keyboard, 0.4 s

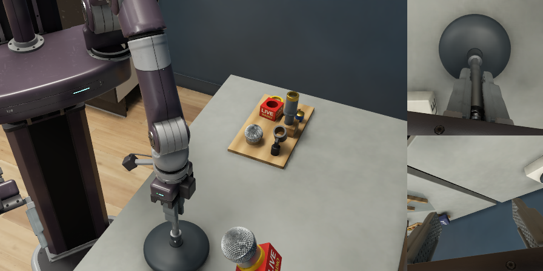R -335 692 480, 38 69 -61, 85 0 52, 94. L -65 786 652, 0 100 1, 43 0 90, 16. Base. Camera 921, 0 66 75, 100 0 0

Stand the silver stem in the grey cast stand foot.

L> f11 x6
